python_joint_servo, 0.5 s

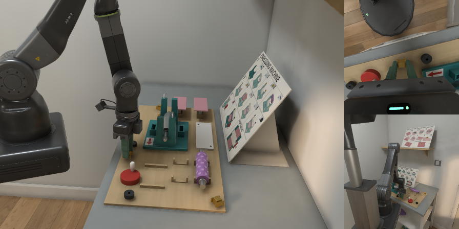R joints 5 46 123 0 12 28, 349 -92 32, -1 0 -100, 56 83 0, 24. Torso joints 504. Base. Camera 153 -971 600, 33 84 -44, 94 -35 3
arm.servo_j([0.093, 0.802, 2.139, 0.007, 0.205, 0.492])
arm.gripper.move(0.024)
torso.move(0.504)
base.move(0.000, 0.000, 0.000)

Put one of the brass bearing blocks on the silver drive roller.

arm.servo_j([0.052, 0.553, 1.976, 0.001, 0.614, 0.449])
arm.gripper.move(0.000)
